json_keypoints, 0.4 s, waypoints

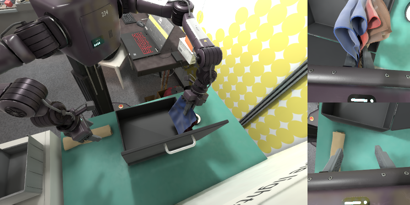R 343 -313 281, 12 32 -94, 94 -34 0, 68. L 607 23 228, 1 -38 -93, 58 76 -30, 11. Base. Camera 655 -407 848, -28 50 -82, 83 56 6
{"right": {"points": [328.4, -351.2, 394.4, 301.2, -298.0, 281.3, 384.1, -328.3, 281.6]}, "left": {"points": [604.9, 68.6, 339.6, 615.5, 35.2, 223.7, 597.5, 11.7, 233.0]}, "base": [0.0, 0.0, 0.000]}

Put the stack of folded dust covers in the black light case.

{"right": {"points": [328.5, -350.9, 394.4, 301.4, -297.8, 281.3, 384.3, -328.1, 281.6]}, "left": {"points": [592.9, 45.3, 268.4, 616.3, 28.5, 151.5, 604.0, 12.5, 153.1]}}
